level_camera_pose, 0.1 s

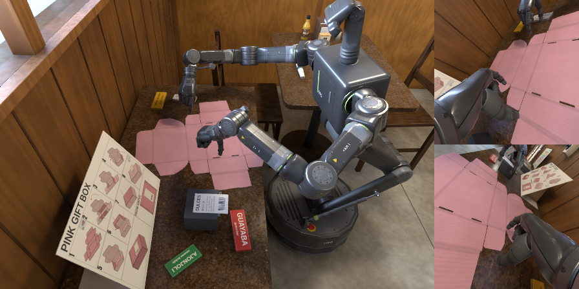R -122 836 1124, -1 100 -9, -12 -9 -99, 51, tips 15 1 125, 16 90 126, 6 44 74, -10 41 66, -21 39 60. L -30 790 799, -3 100 4, 83 5 -55, 50, tips 16 -2 125, 15 -90 125, 6 -43 74, -10 -40 66, -21 -39 60. Base. Camera 899, 0 70 72, 100 0 0
R470709531499600491488491401051t500500500i500500500m500500500r500500500l500500500 L493698450497600504583505445050t500500500i500500500m500500500r500500500l500500500 B500500500

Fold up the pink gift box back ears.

R470710531499600491489491401045t500504497i500495493l500500499 L490701448497600505574506433045t500496496i500504494
